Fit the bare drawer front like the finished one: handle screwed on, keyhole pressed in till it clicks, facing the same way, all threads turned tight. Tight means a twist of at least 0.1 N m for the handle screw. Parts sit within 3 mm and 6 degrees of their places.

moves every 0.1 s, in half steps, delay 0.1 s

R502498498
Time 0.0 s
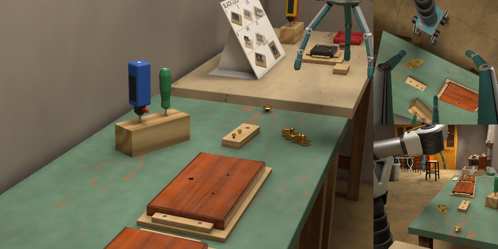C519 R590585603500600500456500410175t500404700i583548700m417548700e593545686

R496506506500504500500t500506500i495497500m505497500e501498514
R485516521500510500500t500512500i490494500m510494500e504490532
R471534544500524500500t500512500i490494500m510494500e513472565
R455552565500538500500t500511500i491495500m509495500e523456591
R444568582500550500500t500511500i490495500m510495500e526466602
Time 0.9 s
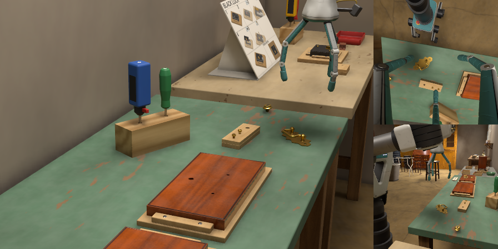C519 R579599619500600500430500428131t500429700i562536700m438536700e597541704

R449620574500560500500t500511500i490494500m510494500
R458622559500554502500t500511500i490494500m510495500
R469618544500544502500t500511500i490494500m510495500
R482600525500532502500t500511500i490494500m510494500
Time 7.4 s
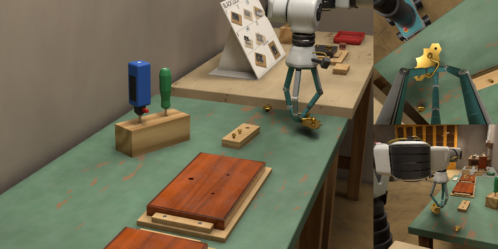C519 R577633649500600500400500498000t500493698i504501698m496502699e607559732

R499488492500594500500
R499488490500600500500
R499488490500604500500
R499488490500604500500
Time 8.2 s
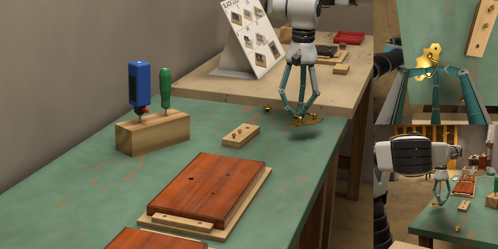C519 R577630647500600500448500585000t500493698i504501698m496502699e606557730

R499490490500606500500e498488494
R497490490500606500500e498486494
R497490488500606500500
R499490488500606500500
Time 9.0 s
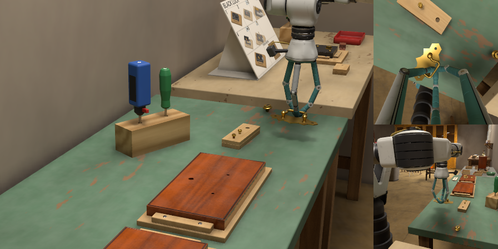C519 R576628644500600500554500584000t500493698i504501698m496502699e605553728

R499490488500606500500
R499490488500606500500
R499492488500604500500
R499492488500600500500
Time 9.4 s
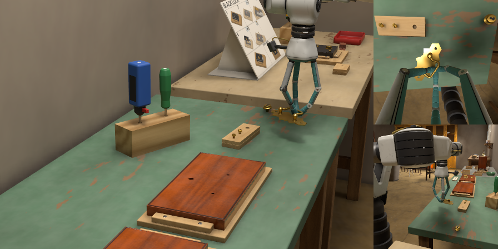C519 R576627643500600499590500543000t500493698i504501698m496502699e604552727

R499492488500594500500
R497492488500586500500
R497492488502574500500
R497492488502562500500e497484492
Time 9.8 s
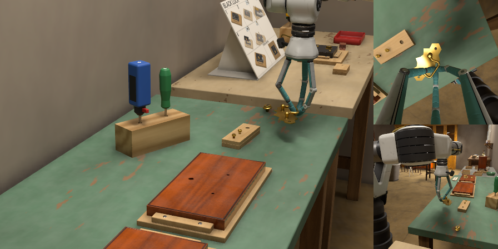C519 R575626641500600499600500495000t500493698i504501698m496502699e604551725

R499492488502548500500
R499492488500536500500
R499490486500524500500
R497488482
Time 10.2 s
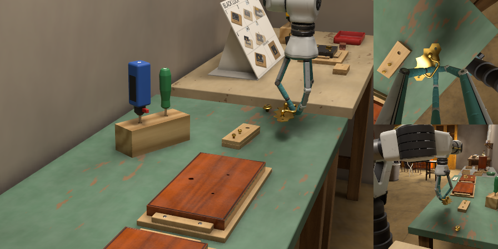C519 R575625640500600500595500469000t500493698i504501698m496502699e603548724

R496486476
hold
R499492486
hold
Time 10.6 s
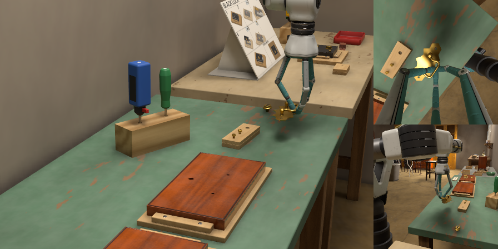C519 R574624637501600500594499465000t500493698i504501698m496502699e602548721

hold
hold
hold
B500505500
B500513500
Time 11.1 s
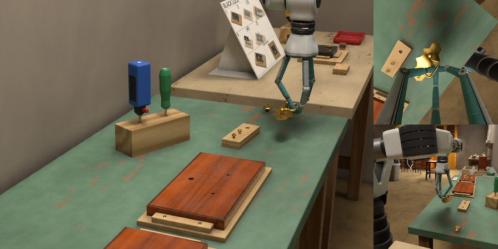C519 R574623637500600500594499465000t500493698i504501698m496502699e602548721

B501524500
B501534500
B501543499
B501551499
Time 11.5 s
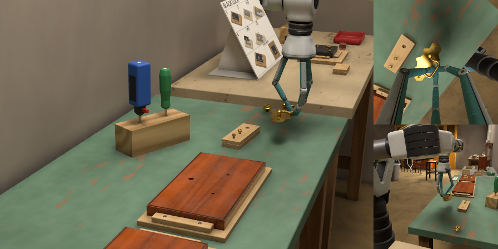C519 R570623628500600499594499465000t500493698i504501698m496502699e595548708

B502557500
B502562500
B502566500
B501569499
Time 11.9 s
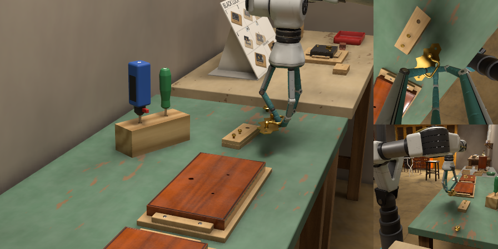C519 R559624609501600500594499465000t500493698i504501698m496502699e587548691

B501571499
B502572499
B502571500
B502568500
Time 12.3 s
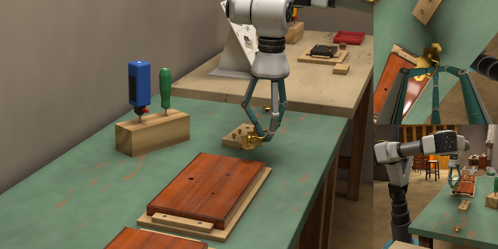C519 R544623579500600500594500465000t500493698i504501698m496502699e570548660

B501563500
B502558500
B501552500
B501544499
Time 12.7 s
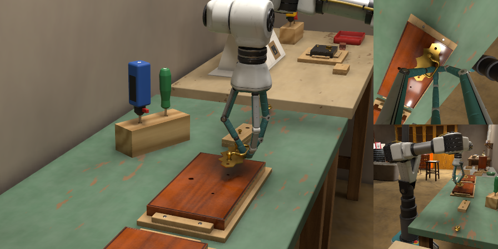C519 R532623556500600500594500465000t500493698i504501698m496502699e559548639

B501536499
B501527500
B500517500
hold
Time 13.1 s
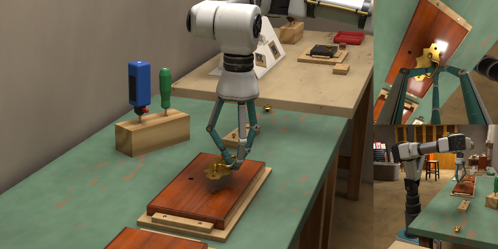C519 R525624544501600500594499465000t500493698i504501698m496502699e554548628

hold
hold
hold
hold
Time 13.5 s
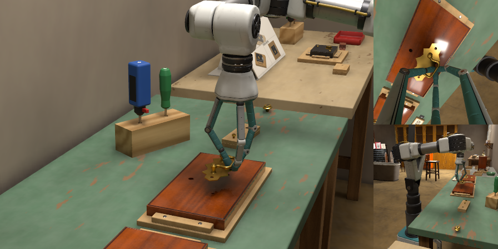C519 R526623544500600500594499465000t500493698i504501698m496502699e554548629

hold
R502500496 B500500500
R504502494498500500500
R506504494
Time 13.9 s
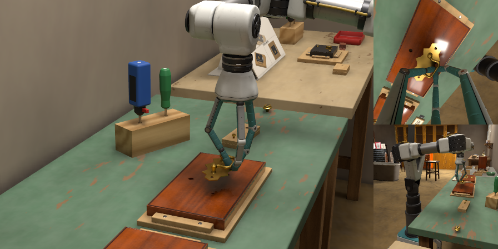C519 R526624544500600500594499465000t500493698i504501698m496502699e554548628

R506508496496500500500
R504510496496502500500
R502512498494502500500
R502514498
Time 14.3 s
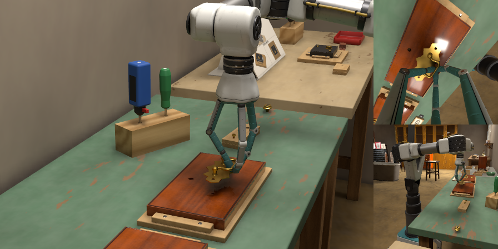C519 R526625543500600498594499465000t500493698i504501698m496502699e554549629

R502514498
R502514496
R500512496
R500512498
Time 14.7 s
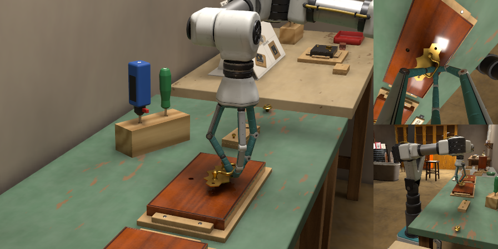C519 R526628543500600496593498464000t500493698i504501698m496502699e555551630

R500512498
R502514498
R502514498
R502514498
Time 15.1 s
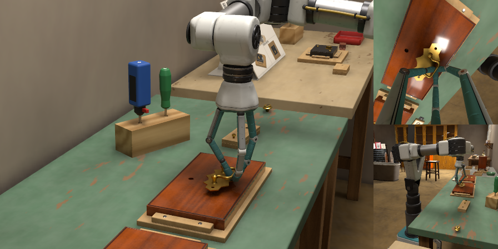C519 R526629543500600496593498464000t500493698i504501698m496502699e554552630

R502514498
R502512498
hold
hold
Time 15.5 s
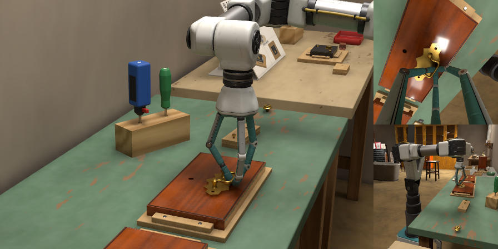C519 R526632543500600496593498464000t500493698i504501698m496502699e554554630

hold
Rt500510496i487493494m513492494
R500498496t500499500i500500501m500500501
R500496496i501500500m499501500
R500494496
R500492498t500501500i501500500
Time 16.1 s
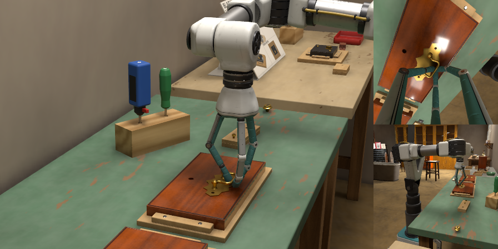C519 R526632543500600496593498464002t500491699i505502699m494503700e554554630

R502490498t500499500i501500500m500500499
R502490498t500492500i508505500m492504500
R502490498t500488500i512507500m490505500
R500486498t500488500i510506500m491505500
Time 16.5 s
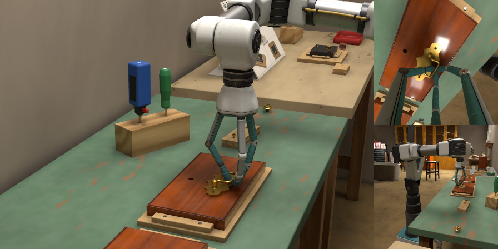C519 R526631543500600496593498464012t500486699i510505699m490505699e554553630

R502480498t500496500i504503500
R502466502t500502500
R503454510t500501500i498499500m501500500
R505446542500498500500t500503501
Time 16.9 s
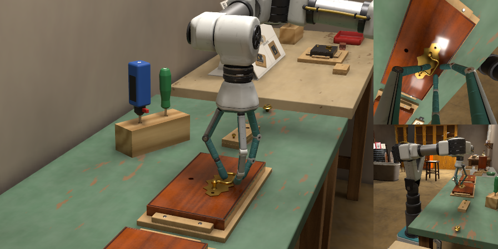C519 R526628543500600496593498464026t500480699i517510699m484509699e555551631

R510448578502496500500t500501500i497498499m504498499
R514456611502492500500t500509497i489494496m512493496
R518466631502488500500t500501500i499500500m501499500
R518476639502484500500t500507498i492496497m507496497
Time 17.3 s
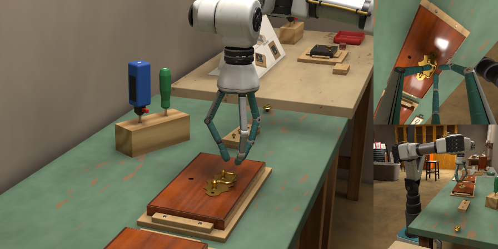C519 R527621555500600496594499466011t500485697i509505697m492505697e563548642

R518484643502482500500t500497502i506504503m493504503
R519492645502482500500
R519496645504480500500
R519502647504480500500
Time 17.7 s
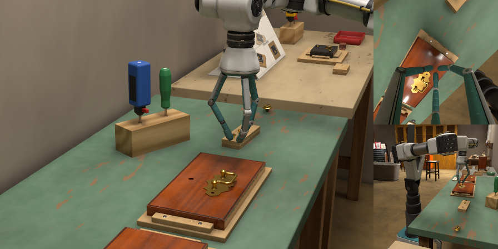C519 R530618578500600496597499475020t500483699i514508699m486508699e577549658

R519504645504480500500i501500500e606510578
R519508645504480500500
R519512645504480502500
R519518645504482502500
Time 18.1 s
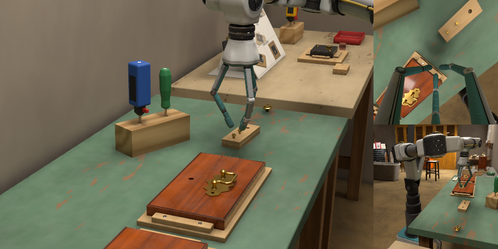C519 R533619600500600498599499486022t500483699i515509700m486508700e593551670

R518526641502484500500
R517532629502486500500
R514536611502490500500
R512538579
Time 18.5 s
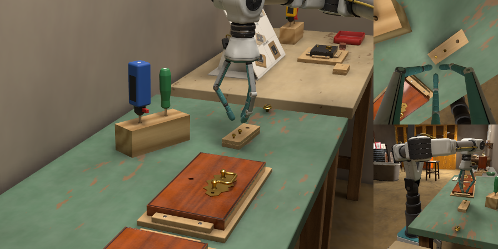C519 R535623622500600498600500494022t500483699i515509700m486508700e608555677

R508534550
R504524524
hold
hold
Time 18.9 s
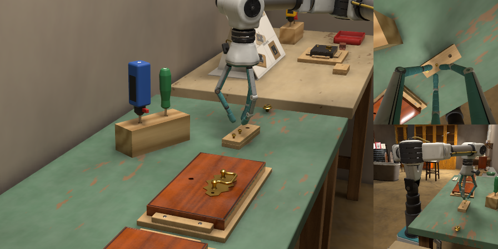C519 R536628630500600499600500496022t500483699i515509700m486508700e611557678

hold
hold
R502512498502500502500
R502526500e502506500
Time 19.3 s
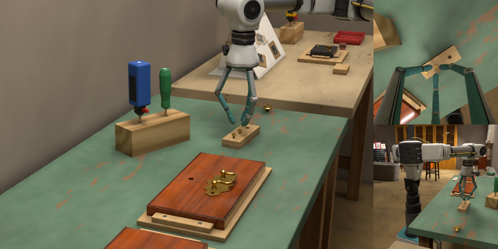C519 R536629631500600499600500496022t500483699i515509700m486508700e612557678

R502534500
R502532500502500500500t500502500i498499500m503498500
R502522498t500505500i496497500m505497500
hold
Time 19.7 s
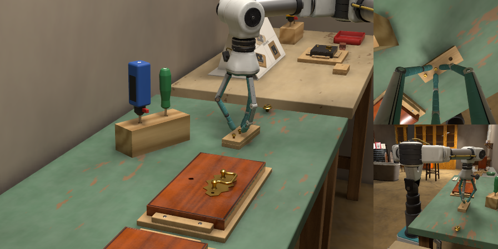C519 R536634631500600500600500496017t500485699i513508700m488507700e612559678

Rt500505500i496498500m505497500
R500500498t500505500i495498500m505497500
Rt500505500i495498500m505497500
Rt500501499i498499499m503498498
